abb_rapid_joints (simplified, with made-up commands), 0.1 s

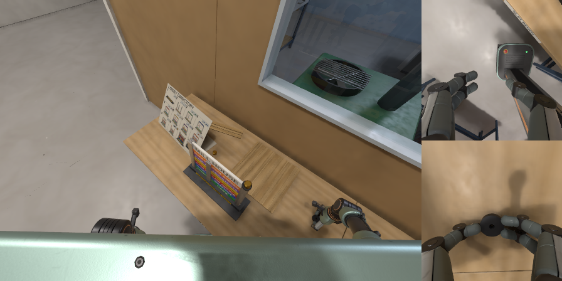R joints -2 31 41 44 -48 10, 270 -536 5, 0 0 -100, 75 -66 0, 30, tips 0 -26 129, 12 22 130, -12 21 130. L joints -52 4 139 1 -87 91, 152 251 241, 0 3 -100, -4 -100 -3, 49, tips 0 34 146, 12 -32 146, -12 -32 146. Torso joints 923. Base. Camera 122 0 942, 55 1 -83, 2 -100 0
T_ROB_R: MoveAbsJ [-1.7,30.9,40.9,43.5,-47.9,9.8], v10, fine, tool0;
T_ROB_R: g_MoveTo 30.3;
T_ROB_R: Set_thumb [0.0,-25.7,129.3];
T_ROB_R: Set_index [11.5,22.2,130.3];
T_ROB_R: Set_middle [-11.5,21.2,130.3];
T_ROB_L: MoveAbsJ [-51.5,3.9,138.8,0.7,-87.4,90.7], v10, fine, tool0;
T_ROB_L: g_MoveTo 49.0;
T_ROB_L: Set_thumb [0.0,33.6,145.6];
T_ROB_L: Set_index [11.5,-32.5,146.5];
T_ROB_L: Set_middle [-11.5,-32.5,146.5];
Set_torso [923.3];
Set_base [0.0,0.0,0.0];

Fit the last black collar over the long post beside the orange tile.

T_ROB_R: MoveAbsJ [-7.8,33.7,52.7,43.7,-52.5,14.9], v500, fine, tool0;
T_ROB_R: g_MoveTo 15.6;
T_ROB_R: Set_thumb [0.0,-22.7,128.5];
T_ROB_R: Set_index [11.5,19.7,129.6];
T_ROB_R: Set_middle [-11.5,18.8,129.6];
T_ROB_L: MoveAbsJ [-51.6,4.0,138.8,0.7,-87.3,90.8], v10, fine, tool0;
T_ROB_L: g_MoveTo 49.6;
T_ROB_L: Set_thumb [0.0,33.8,145.6];
T_ROB_L: Set_index [11.5,-32.8,146.5];
T_ROB_L: Set_middle [-11.5,-32.8,146.5];
